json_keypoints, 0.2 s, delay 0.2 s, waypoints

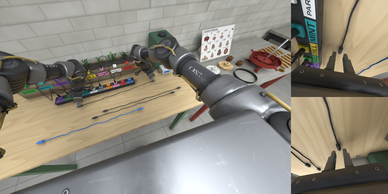R 658 -258 43, 5 -42 -91, 99 12 0, 22. L 590 319 43, -5 42 -91, -99 -12 0, 22. Base. Camera 118 -22 631, 53 -17 -83, -31 -95 0
{"right": {"points": [651.6, -207.8, 151.3, 637.1, -260.9, 42.6, 678.9, -255.8, 42.7]}, "left": {"points": [595.8, 268.9, 151.7, 568.9, 316.5, 42.8, 610.6, 321.6, 42.8]}, "base": [0.0, 0.0, 0.000]}

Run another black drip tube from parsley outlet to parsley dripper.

{"right": {"points": [651.5, -208.0, 143.3, 637.1, -259.5, 33.9, 678.8, -254.6, 34.1]}, "left": {"points": [595.3, 269.4, 143.4, 568.7, 316.0, 34.1, 610.4, 321.1, 34.2]}, "base": [0.0, 0.0, -0.001]}
